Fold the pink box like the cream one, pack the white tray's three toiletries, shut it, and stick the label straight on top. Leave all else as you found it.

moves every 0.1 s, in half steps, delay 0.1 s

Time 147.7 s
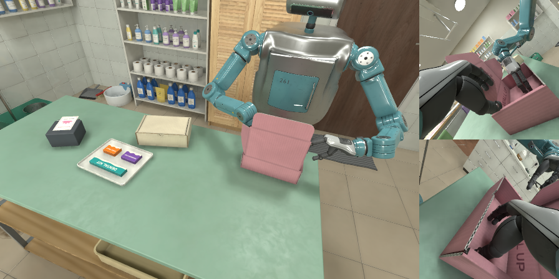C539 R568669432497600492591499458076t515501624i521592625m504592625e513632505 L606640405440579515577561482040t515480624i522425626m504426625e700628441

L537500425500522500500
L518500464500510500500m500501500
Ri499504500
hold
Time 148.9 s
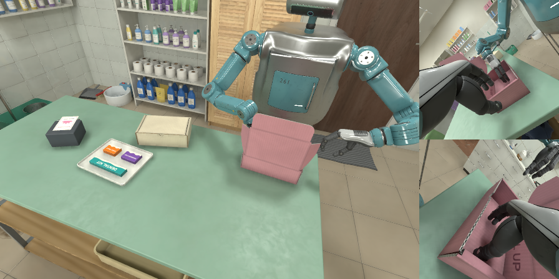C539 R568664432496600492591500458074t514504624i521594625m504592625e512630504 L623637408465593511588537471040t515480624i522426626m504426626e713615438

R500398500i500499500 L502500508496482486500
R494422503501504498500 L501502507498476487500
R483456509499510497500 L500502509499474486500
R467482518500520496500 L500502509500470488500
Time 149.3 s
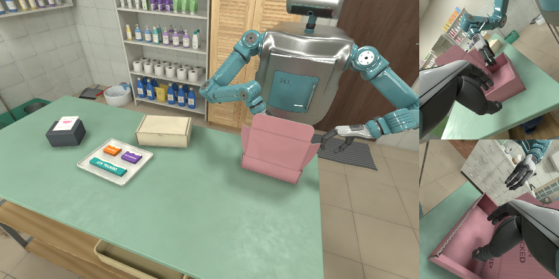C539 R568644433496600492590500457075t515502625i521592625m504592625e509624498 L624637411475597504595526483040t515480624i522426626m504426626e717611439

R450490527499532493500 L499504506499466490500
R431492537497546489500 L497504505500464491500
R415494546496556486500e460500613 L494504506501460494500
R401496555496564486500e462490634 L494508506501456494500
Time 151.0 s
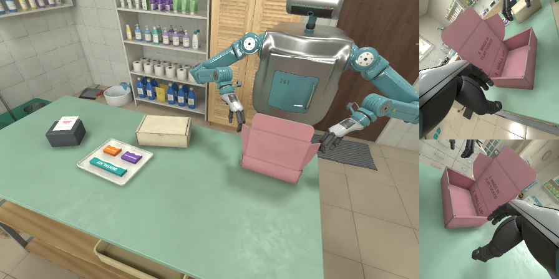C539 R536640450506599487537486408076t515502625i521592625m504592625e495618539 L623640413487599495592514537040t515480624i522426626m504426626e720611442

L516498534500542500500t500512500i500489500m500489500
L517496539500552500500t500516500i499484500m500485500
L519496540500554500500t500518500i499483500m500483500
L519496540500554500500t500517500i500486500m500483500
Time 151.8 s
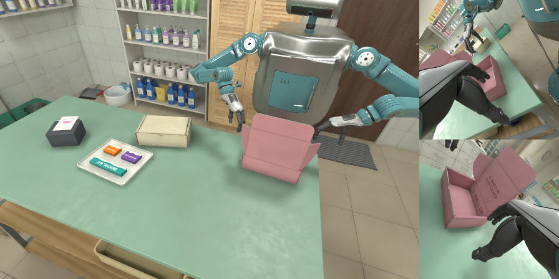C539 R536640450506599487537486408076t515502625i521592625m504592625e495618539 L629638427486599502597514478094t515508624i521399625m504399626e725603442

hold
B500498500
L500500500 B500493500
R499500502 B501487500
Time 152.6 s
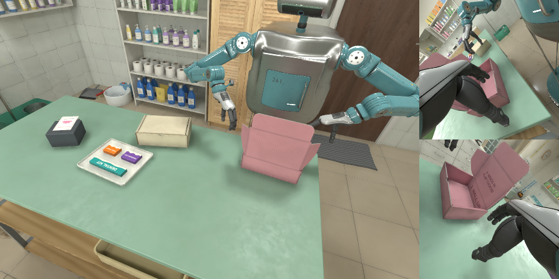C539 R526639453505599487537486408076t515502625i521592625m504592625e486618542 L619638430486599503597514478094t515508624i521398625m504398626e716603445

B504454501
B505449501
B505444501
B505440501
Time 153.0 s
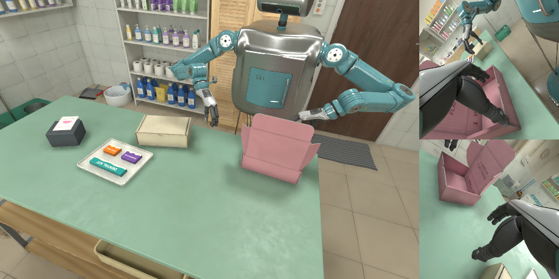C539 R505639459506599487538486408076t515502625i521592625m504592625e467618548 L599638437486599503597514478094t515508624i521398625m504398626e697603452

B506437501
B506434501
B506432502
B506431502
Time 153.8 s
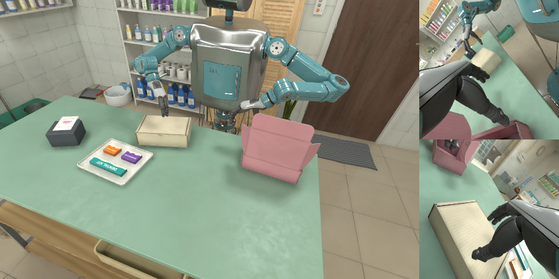C539 R448639477506599487538486409076t515502625i521592625m504592625e410618565 L542638455486599503597514479094t515508624i521398625m504398626e641603470

B506436502
B506439501
B505442501
B504446501
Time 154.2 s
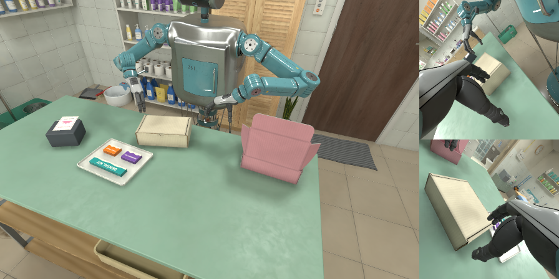C539 R421639484506599487539486409076t515502625i521592625m504592625e381618573 L515638463486599502597514480094t515508624i521398625m504398626e613603479

B504452501
B504457501
B504463501
B503469500
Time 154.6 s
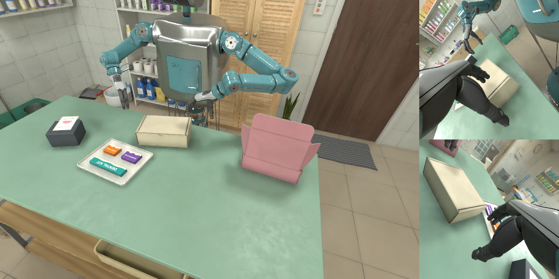C539 R401640490506599487539486409076t515502625i521592625m504592625e360618579 L495638469486599502597514480094t515508624i521398625m504398626e592603486

B502476500
B501483500
B501490501
hold
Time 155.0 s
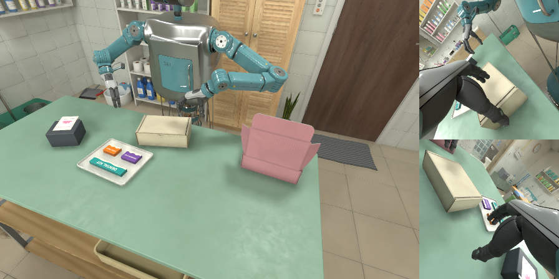C539 R392640493506599487539486409076t515502625i521592625m504592625e349618582 L486638472486599502597514480094t515508624i521398625m504398626e581603489

hold
hold
hold
hold
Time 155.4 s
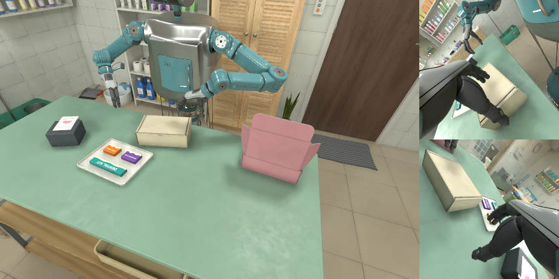C539 R392639493506599487539486409076t515502625i521592625m504592625e348618582 L486638472486599502597514480094t515508624i521398625m504398626e580603490

hold
R500502491500502500500i500498500m500499500
R506508448500516500500t501505500i500494500m500494500
R512514399502530501500t501511500i500494500m500490500
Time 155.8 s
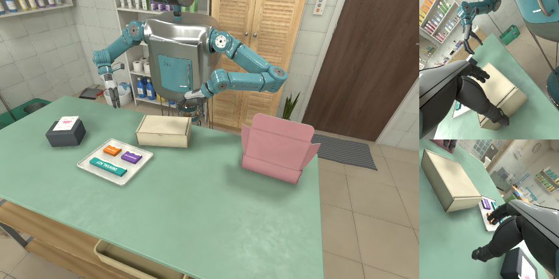C539 R392640491506599487537486408075t515502625i521591625m504591625e349619581 L486638472486599502597514480094t515508624i521398625m504398626e580603490

R517516375502536501500i500494500m500495500
R519516371502536501500t500504500i500494500m500495500
R518516373500538500500t500499500i500498500m500499500
R518516373500538500500t500509499i500493500m500495499
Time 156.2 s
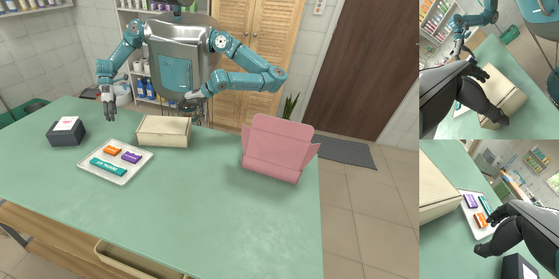C539 R395644465502599488513488402057t515511625i521583625m504583625e360629557 L486638472486599502597514480094t515508624i521398625m504398626e580603490

R516518372502538501500t500501500i500498500m500499500
R516516372501538503500t500508499i500493500m500496500
R516516372499538502500t500497500i500502500m500501500
R517516375499536502500m500501500
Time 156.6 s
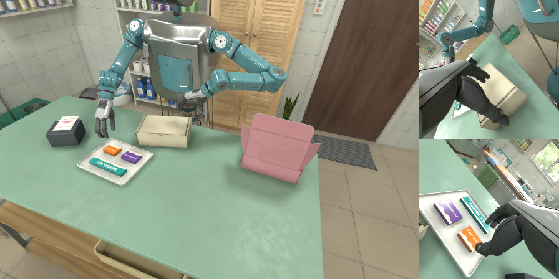C539 R399647438499599490485490402048t516516624i521578625m504580625e376629533 L486638472486599502597514480094t515508624i521398625m504398626e580603490

R515516390499532502500
R514514405499528502500e567438425
R511512419500524500500e556426435
R504506452497514501500e532450463
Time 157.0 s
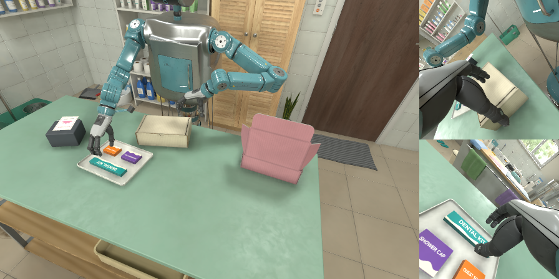C539 R403650415496600491463490407054t515513624i521582625m504582625e393617514 L486638472486599502597514480094t515508624i521398625m504398626e580603490

hold
hold
hold
R497530496504500497500e500492496
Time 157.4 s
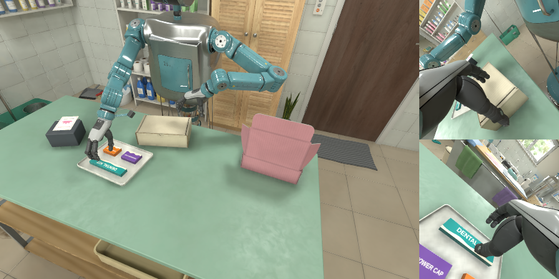C539 R403651411495599490460489409054t515513624i521582625m504582625e397611509 L485638472486599502597514480094t515508624i521398625m504398626e580603490

R497556498506500497500e501486489
R495558497506502497500e508484490
R497548498505502498500e512486491
R498538499503500499500e513490493
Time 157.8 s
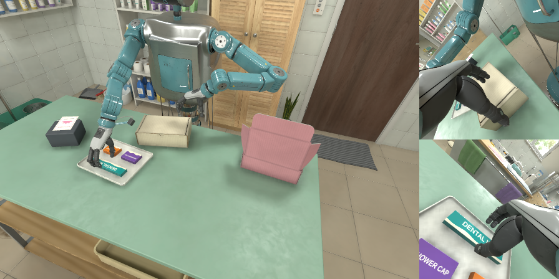C539 R402661411497600495459494409054t515513624i521582625m504582625e398609508 L485638472486599502597514480094t515508624i521398625m504398626e580603490

R500532500e509494496
R500524500e508494498
R500516500e505496498
R500508500
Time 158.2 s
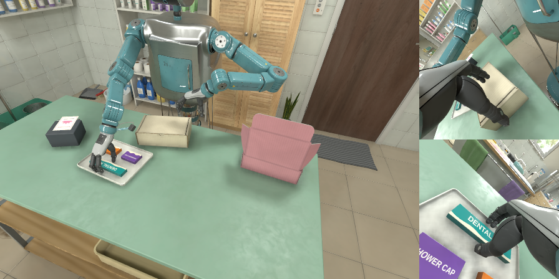C539 R402667411497600495459495409054t515513624i521582625m504582625e400607507 L486638472486599502597514480094t515508624i521398625m504398626e580603490

hold
hold
Rt500506500i500495500m500495500
hold
Ri500495500m500495500
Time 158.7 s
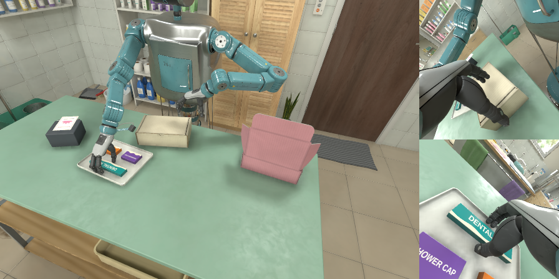C539 R402668411498600495459495409053t515513624i521581625m504581625e400606506 L486638472486599502597514480094t515508624i521398625m504398626e580603490

Rt500504500i500495500m500495500
Rt500504500m500496500
Rt500504500i500496500m500496500
Rt500504500i500496500m500496500
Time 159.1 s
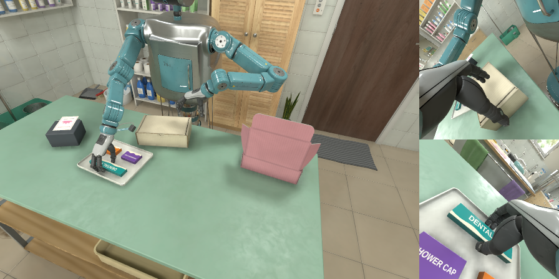C539 R402668411498600496459495409041t515518624i521574625m504574625e400607506 L486638472486599502597514480094t515508624i521398625m504398626e580603490

Rt500504500i500496500m500496500
Rt500504500i500496500m500496500
Rt500505500i500496500m500496500
Rt500501500i500501500m500501500
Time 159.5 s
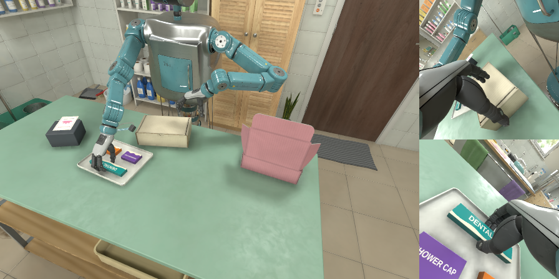C539 R402668411498600496459495409034t515520625i521569625m504569625e400607506 L486638472486599502597514480094t515508624i521398625m504398626e580603490

Rt500505499i500499500m500500499
Rt500509498i500496499m500498499
Rt501511498i500493498m500496499
hold
Rm500496499
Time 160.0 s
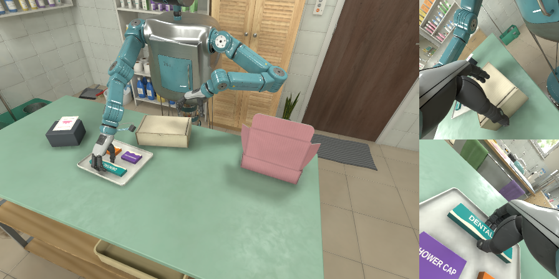C539 R402668411498600495459495409032t515522624i521568625m504569625e400607506 L486638472486599502597514480094t515508624i521398625m504398626e580603490

Rt500510498
hold
R500496500
R500484500
R500468500
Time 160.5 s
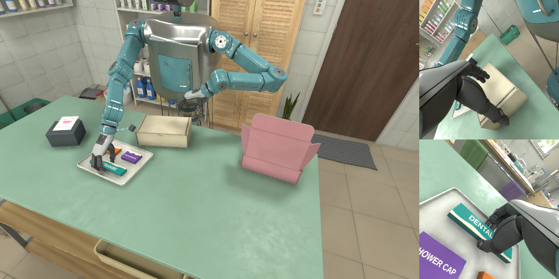C539 R402667411498600496459495409031t515522624i521568625m504569625e400607506 L486638472486599502597514480094t515508624i521398625m504398626e580603490

R498456499e470482500
R501442498e465470497 L497500498
R500430500e466468495 L492502493
R500428500e474472497 L483502489498502499500
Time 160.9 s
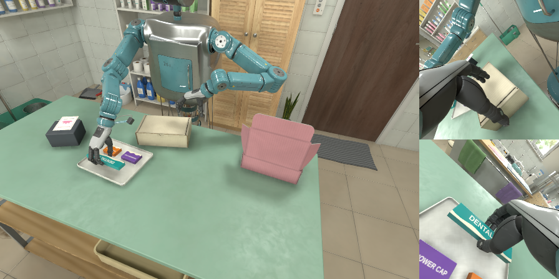C539 R402657411497600495459494409031t515522624i521568625m504569625e394604506 L485638472486599502597514480094t515508624i521398625m504398626e580603489

R500432500e481474497 L473504483
R499448506501498498500e478482502 L462506474497504501500
R498468515500496500500 L453508465496504500500
R496484532498490499500 L443510459495504502500
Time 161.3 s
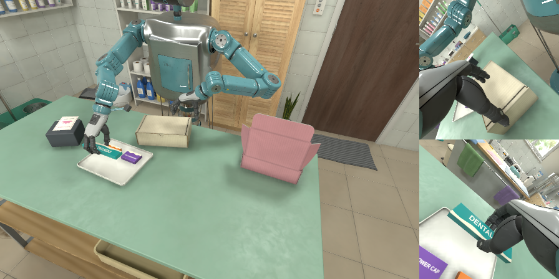C539 R402644412498600495460495409031t515522624i521568625m504569625e389598506 L479639467486599501596514478094t515508624i521398625m504398626e573609485

R493490553498484499500 L432510453495506502500
R489492578498478499500 L424512447493508501500
R488492601497470501500 L417514443491508500500
R485492622497464501500 L410514439491506500500
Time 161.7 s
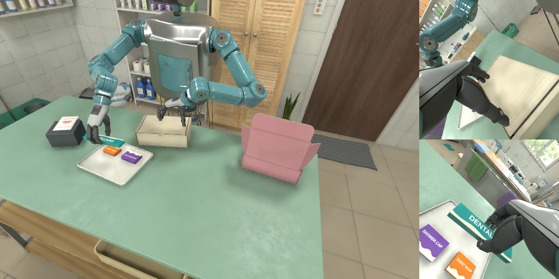C539 R400641425498600493472493404031t515522624i521568625m504569625e375603514 L464642456486599498595513472094t515508624i521398625m504398626e557617477

R482494639498460499500 L404514433491506500500
R479496658498454499500 L400516429491508500500
R479498674497448498500 L395518426490510501500
R480498676497448498500 L397516427490510501500
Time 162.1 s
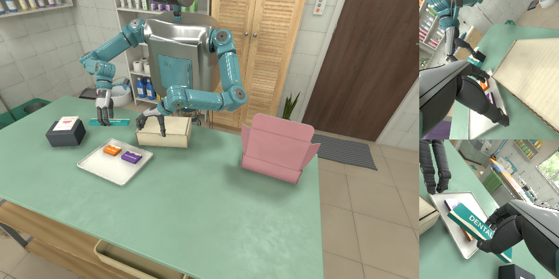C539 R397640451500599490499490401031t515522624i521568625m504569625e353607538 L446645443486599494594511467094t515508624i521398625m504398626e534617468

R481498670496450500500 L405514431490508501500
R482498657498454499500 L414514436490506501500
R488498603498470499500 L444510460
R496500541501488498500 L477504483
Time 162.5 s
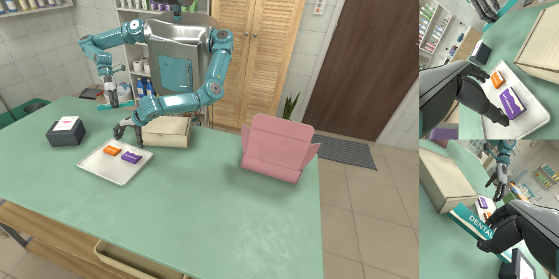C539 R392639491504599487537486408031t515522624i521568625m504569625e338597574 L423649427485598489591509459094t515508624i521398625m504398626e507610465

hold
hold
L502500501500500500500
Rt502510498
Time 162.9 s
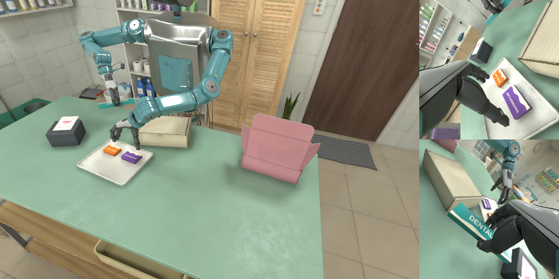C539 R392640493505599488539486409031t515522624i521568625m504569625e337593580 L422649426485598488591509459094t515508624i521398625m504398626e503608465

L500512500
L500544500497500496500
L499566502
L499564502497500496500
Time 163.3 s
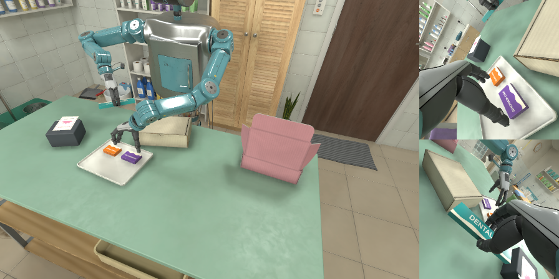C539 R392640493505599488539487409031t516522624i521568625m504569625e337593579 L422655426487598487591507459094t515508624i521398625m504398626e502609465

L498552499
L500542500499500497500
L500530500
L500522500
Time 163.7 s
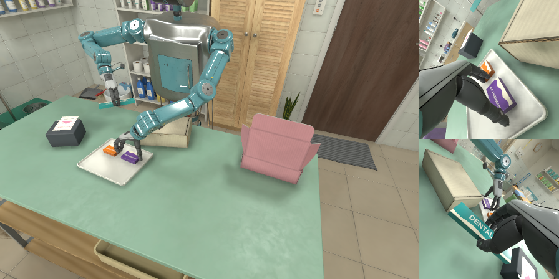C539 R392640493505599488539487409031t516522624i521569625m504569625e337593579 L422666426488598487591505459094t515508624i521398625m504398626e499611468

Rt500510498 L500514500
hold
hold
Lt500499500i500502500m500501500
Lt500496500i500506500m500504500
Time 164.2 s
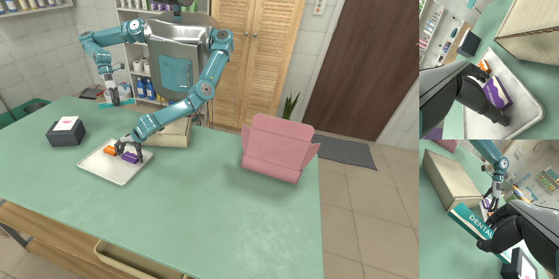C539 R392640493505599488539486409031t516522624i521568625m504569625e337593579 L422668426489598486591505459094t515508624i521398625m504398626e498612469

Lt500495500
Lt500495500i500505500m500504500
L500502500t500495500i500505500m500504500
Lt500495500i500505500m500504500
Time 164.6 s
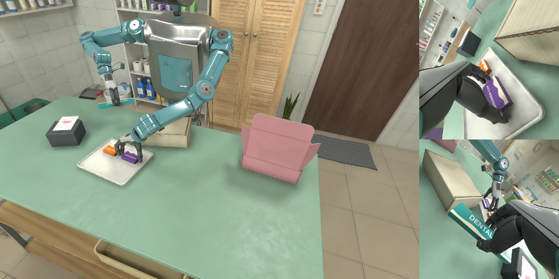C539 R392640493505599488539487409031t516522624i521568625m504569625e337593579 L422668426489598486591505459085t515504624i521405625m504402626e498612469

Lt500494500i500505500m500504500
Lt500494500i500505500m500504500
Lt501494500i500505500m500505500
Lt501497500i500501500
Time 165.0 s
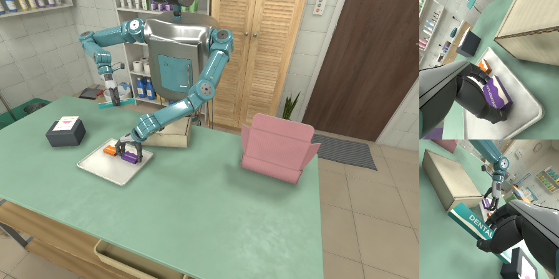C539 R392640493505599488539487409031t516522624i521568625m504569625e337593579 L422668426489598486591505459075t514500624i521411625m504407626e498612469

Lt501499500m500505499
Rt499510498 Lm500505500
Lt501496501m500500499
Lt501492501i500503500m500501500
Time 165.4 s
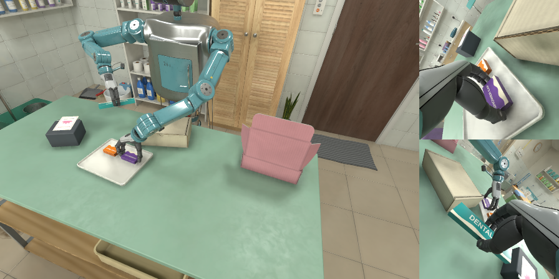C539 R392640493505599488539487409031t516522624i521568625m504569625e337593579 L422668426489598486591505459073t514500624i521412625m504412625e498612469

Lt501487501i500506500
Lt501486500i500507500m500503500
Li500507500m500504500
hold
Li500508500
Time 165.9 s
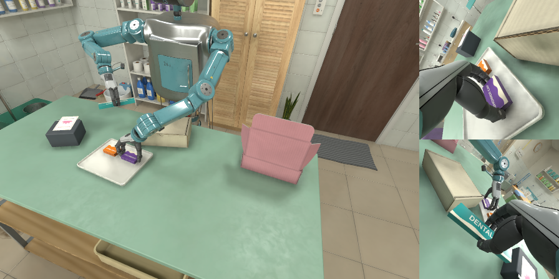C539 R392640493505599488539486409031t515522624i521568625m504569625e337593579 L422668426489598486591504459070t514497624i521412625m504411625e498612469

hold
L500500500
L500492500
L500480500
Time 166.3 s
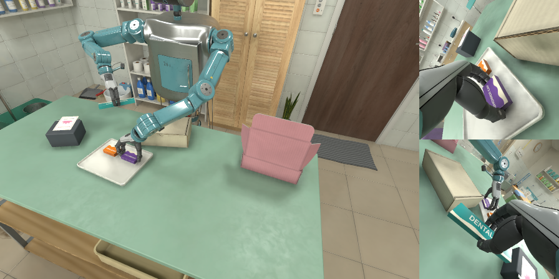C539 R392640493505599488539487409031t515522624i521568625m504569625e337593579 L422668426489598486591505459070t514497624i521413625m504412625e498612469

L500464500
L501452498
L501438498
L500428500
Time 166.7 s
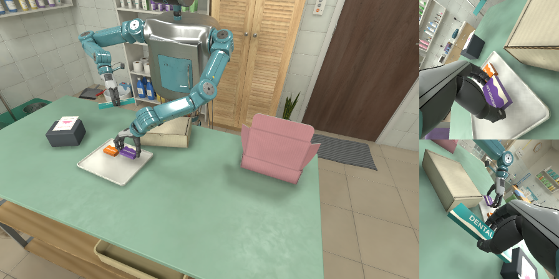C539 R392640493506599488539486409031t515522624i521568625m504569625e337593579 L422659426489598486591505459070t514497624i521413625m504412625e500611467

L500430500e514474483
L500436500
L505454503
L511472509502498501500
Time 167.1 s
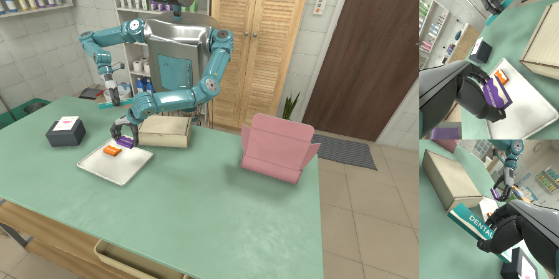C539 R392640493506599488539487409031t515522624i521568625m504569625e337593579 L422645426489598486591505459070t514497624i521413625m504412625e503606464

L523484517
L535488524503498502500
Rt501510498 L549490532506496501500
L562492541506494501500
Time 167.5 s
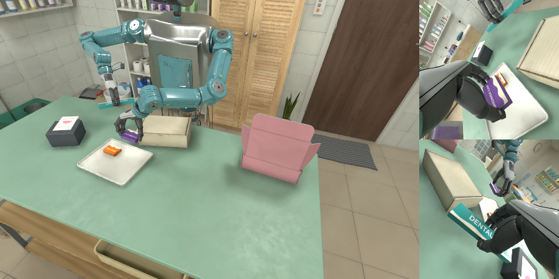C539 R392640493506599488539486409031t515522624i521568625m504569625e337593579 L428641430488598488592506461070t514497624i521413625m504412625e510608463

L574492552506494501500
L584492558509492500500
L596492567509492500500
L606494573511492501500
